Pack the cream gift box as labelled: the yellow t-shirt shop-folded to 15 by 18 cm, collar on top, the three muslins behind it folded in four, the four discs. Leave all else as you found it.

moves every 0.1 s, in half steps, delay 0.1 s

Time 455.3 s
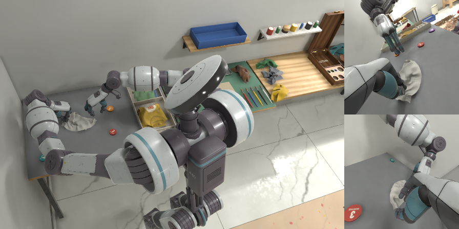C552 R425862530500600499407500463032t521532653i530584655m506584655e560794544 L376869521500600499421499439000t520448653i530436655m506438654e405809413

L494490496502468500500
L494490498502466500500t502494498i499504498m500500499
L494490498500466500500t502491497i499507498m500503499
L494492498500466500500t502494497i500505498m500502499
L496494498500468500500t501499499i500501499m501500500
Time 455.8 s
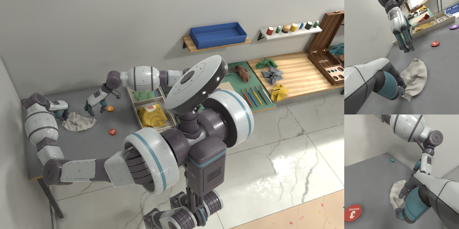C552 R425862530500600499407500463032t521532653i530584655m506584655e560794544 L375867520500600499440499420000t520448653i530436655m505437654e405813403

L496494498502468500500t501500499
L496494498502468500500t501498499i500501499
L496496498500468500500i500502500m500501500
L498500498500472500500
L498500500500480500500
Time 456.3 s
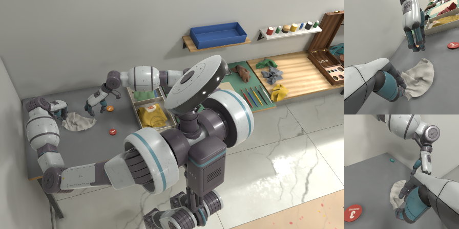C552 R425862530500600499407500463032t521532653i530584655m506584655e560794544 L374865520500600500464500407000t520449652i530435655m506437654e406816395

L500502500500490500500
hold
L500500500
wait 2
R490506499500506500500t500497500i500503500m500503500
R478514496500512500500
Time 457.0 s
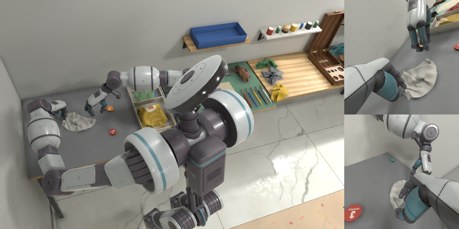C552 R425862530500600499407500463032t521532653i530584655m506584655e559794544 L374866520500600500468500405000t520449652i530435655m506437654e406817394

R466524494500520502500m500503500
R460528495500526502500e475512486
R460530495500530504500
R464528495500530504500
R478532494502528504500
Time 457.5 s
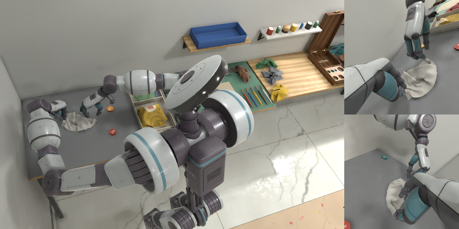C552 R416868529498600499401498483038t521529653i530587655m506587655e553798540 L374865520500600500468500405000t520449652i530435655m506437654e406816394

R486530497502524504500
R494528500502516502500
R498528500
R500530500
R502528500
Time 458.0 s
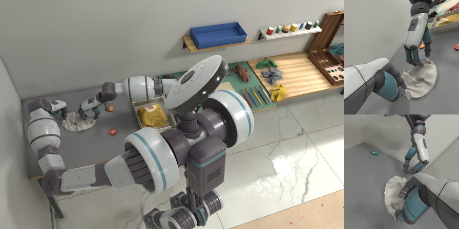C552 R414875528497600500400497497038t521529653i530587655m506587655e553803537 L374865520500600500468500405000t520449652i530435655m506437654e406816394

R500522500
R500516500
hold
hold
hold
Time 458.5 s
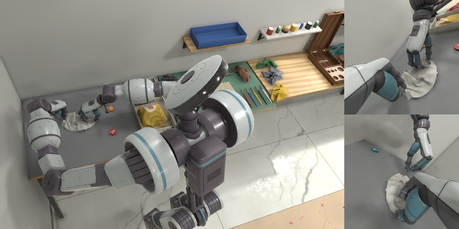C552 R414879528497600500400497497038t521529653i530587655m506587655e552804536 L374865520500600500468500405000t520449652i530435655m506437654e406816394

hold
hold
R500506500t500504500i500496500m500496500
R498506500t500506500i500494500m500494500 Li500501499
R496506500500500502500i500494500
Rt500505500i500494500m500494500
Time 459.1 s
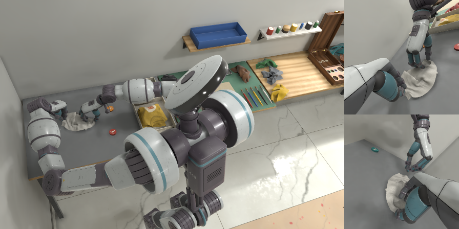C552 R413879528497600500400497497028t521533653i530581655m506582655e552804536 L374866520500600500468500405000t520449652i531435654m506437654e406816394

R498506500t500504500i500494500m500494500 Li500501500
R498506500500500502500t500505500i500494500m500494500
R496506500500500504500t500505500i500494500m500494500
R496508502500500504500t501505500i500494500m500494500
R498508502500500504500t501506500i500493500m500494500
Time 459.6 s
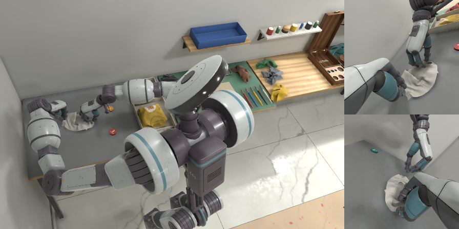C552 R412879528495600500400495497015t521537654i530573655m506573655e552805535 L374865520500600500468500405000t520449652i531435655m506437654e406816394

R498508500500500504500t500506500i500493500m500494500
R498508500500500506500t500506499i500493499m500494499
R496508500t500507499i500492499m500494499
R498508502500500504500i500494499m500494500
Rt500505500 Li500502499
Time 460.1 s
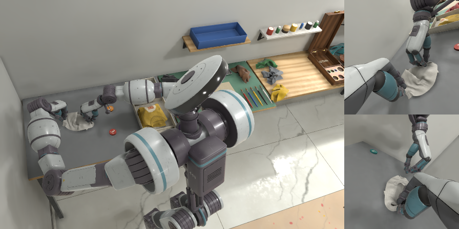C552 R412879528492600499400492497000t521545653i530563655m506563655e553806535 L374866520500600500468500405000t520449652i531435655m506437654e406816394

Rt500505500m500497500
Rt500506500
Rt500507500
Rt500508499
Rt501510497i499494498m500497498
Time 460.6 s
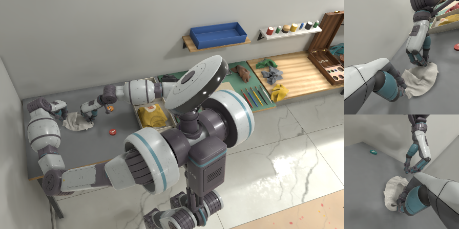C552 R412879528492600499400492497000t521547655i530563655m506562655e553806535 L374865520500600500468500405000t520449652i531435654m506437654e406816394

Rt502522492i499486495m501492496
R500506500t504532486i498479491m501488494e500496502
R502500500t504534485i498479490m501488493
R502490500
R504480502t505533485
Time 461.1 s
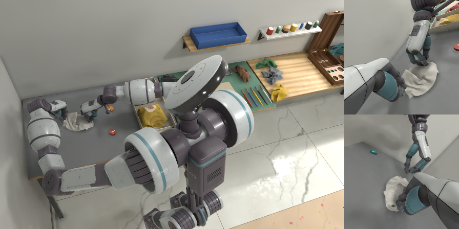C552 R412878528492600499400492497000t520550654i531559654m504561655e554805536 L374866520500600500468500405000t520449652i531435654m506437654e406816394

R504472502m503489494
R506472500
R506474500
R506472500
R504474500
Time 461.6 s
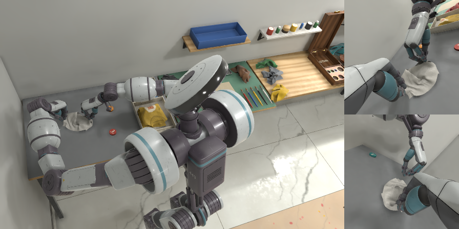C552 R413871528491600499400491497000t521550654i531560654m507562655e556803538 L374865520500600500468500405000t520449652i531435654m506437654e406816394

R504482500
R502490500
R500494500
hold
hold
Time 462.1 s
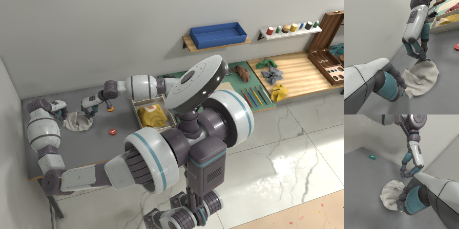C552 R414868528491600499400491497000t521550654i531560654m507562655e556802539 L374866520500600500468500405000t520449652i531435654m506437654e406816394

hold
hold
hold
hold
hold
hold
hold
hold
hold
hold
hold
hold
hold
hold
hold
hold
hold
hold
hold
hold
hold
hold
hold
hold
hold
hold
hold
hold
hold
hold
hold
hold
hold
hold
hold
hold
hold
hold
hold
hold
hold
hold
hold
hold
hold
hold
hold
hold
hold
hold
hold
hold
hold
hold
hold
hold
hold
hold
hold
Lt501497500
hold
hold
Lt501497499
hold
hold
hold
hold
hold
hold
hold
hold
hold
hold
hold
hold
hold
hold
hold
hold
Lt501498499
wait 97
Rm500487493
hold
Lt501497500
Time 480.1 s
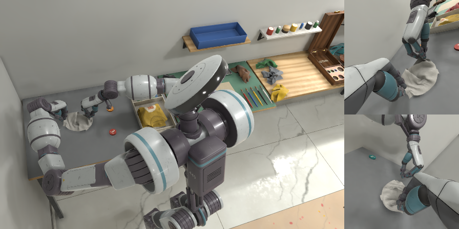C552 R414868528491600499400491497000t520550653i531559654m505562655e556802539 L374866520500600500468500405000t520449652i531435654m506437654e406816394

hold
hold
L502502500502504500500t501499499i499500500m500499500
L504506502502510500500t501508500i500492501m499491501
L506510502500516500500t501519500i500488500m500486500
L506512504500522498500t501521500i500482500m500481500
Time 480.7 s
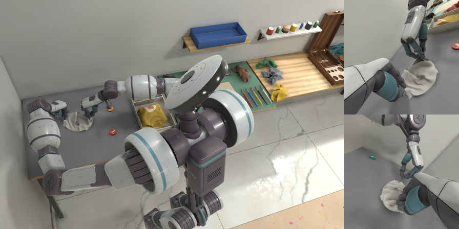C552 R414868528491600499400491497000t520550653i531559654m505562655e556802539 L375867520500600500460500408014t521460653i531426655m506426654e407816395

L506512504502524498500t500515500i500485500m500485500
L506514502502526498500
L508514503500526500500t500502500i499497500
L508512505500526500500
L508512505502524498500
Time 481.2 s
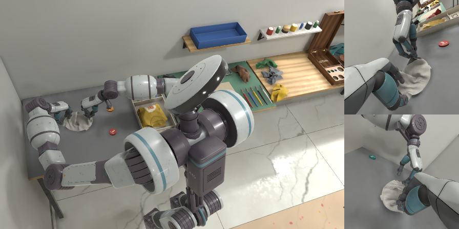C552 R414868528491600499400491497000t520550653i531559654m505562655e556802539 L376870521501600501441502419037t521471653i530414655m506414655e407815402

L508514505502524498500
L508512505500524498500
R500500500 L508512505500524498500
L504512502500520500500
L504508502500514500500
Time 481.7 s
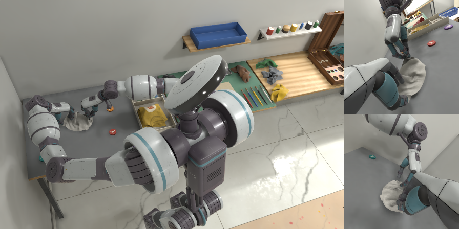C552 R414869528491600499400491497000t520550653i531559654m505562655e556802539 L378873522503600502427503431037t521471653i530414655m506414655e407813409

L502504500500508500500
L502500500
L500500500
hold
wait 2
L500502502
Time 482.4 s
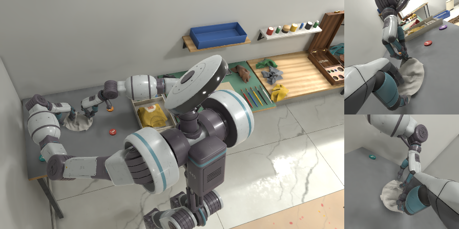C552 R414869528491600499400491497000t520550653i531559654m505562655e556802539 L378874522503600502425503434037t521471653i530414655m506414655e408813410

L502506502
L504510504
L504512504
L504512504
L502512502
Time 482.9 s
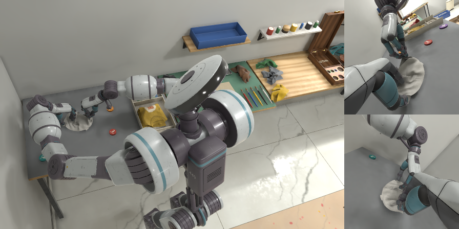C552 R414869528491600499400491497000t520550653i531559654m505562655e556802539 L379876523503600502425503434037t521471653i530414655m506414655e408813412

L500510500
L500508500
hold
hold
hold
L500504500t500499501
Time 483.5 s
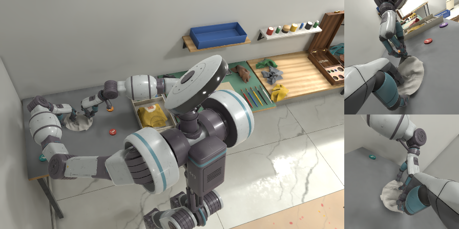C552 R414868528491600499400491497000t520550653i531559654m505562655e556802539 L379877523503600502425503434037t521471653i530414655m506414655e409814412

hold
hold
L500506500
Lt501499500
hold
hold
L500508500
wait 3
L500508498t500495500i500504500m500504500
Lt500494500i500506500m500505500
L498508498i500506500m500505500
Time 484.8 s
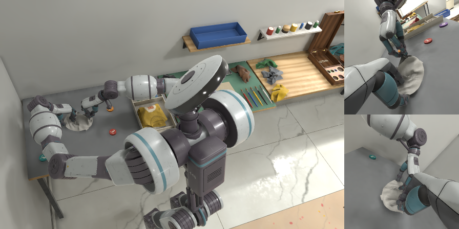C552 R414869528491600499400491497000t520550653i531559654m505562655e556802539 L379877523502600502425503434033t521469654i530416655m506416655e409813412

L498510498t500494500i500506500m500505500
L498510498502500496500t500493500i500506500m500505500
L498510498t500493499i500506500m500505500
L498510498504500496500t500492499i500506500m500505500
L498510498504500496500t500492499i500506500m500505500
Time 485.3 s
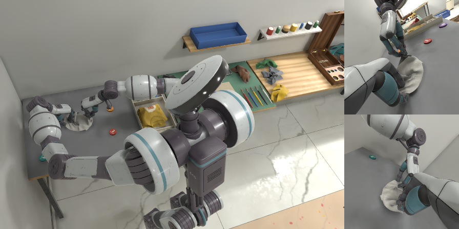C552 R414868528491600499400491497000t520550653i531559654m505562655e556802539 L378877522503600502425503434019t521464654i530426655m506424655e408813412

L498510498i500506500m500505500
L498510498502500494500t500493500i500507500m500506500
L498510498504500494500t500494500i500507500m500506500
L498510498t500493500i500507499m500506500
Lt500492499m500506499
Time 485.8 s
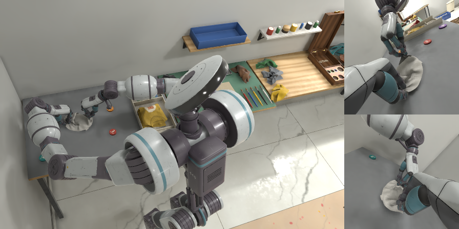C552 R414868528491600499400491497000t520550653i531559654m505562655e556802539 L377877522505600505425507434002t521456654i530435655m506432655e409814411

Lt500492499i500503499m500506499
Lt500492499
Lt500492499m500503500
Lt501491497i500505498m500502499
Lt502480493i499513495m501507497
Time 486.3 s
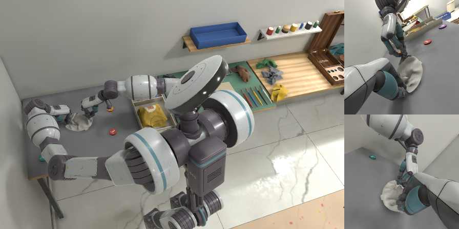C552 R414868528491600499400491497000t520550653i531559654m505562655e556802539 L377877522506600505425508434000t521451654i530438655m505437655e409814411

Lt504469486i499520491m501511494
Lt504466485i498522490m501512494
hold
hold
hold
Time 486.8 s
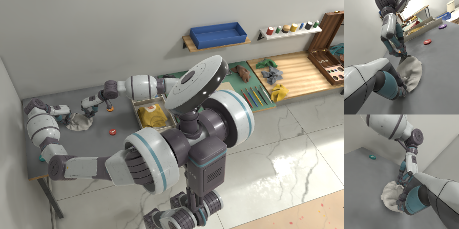C552 R414868528491600499400491497000t520550653i531559654m505562655e556802539 L377877522506600505425508434000t521449654i531440654m504438655e409814411

L502504500
L502496500500500498500
L500486500
L498476500502498500500
L498472498500494500500
L498474496500490500500
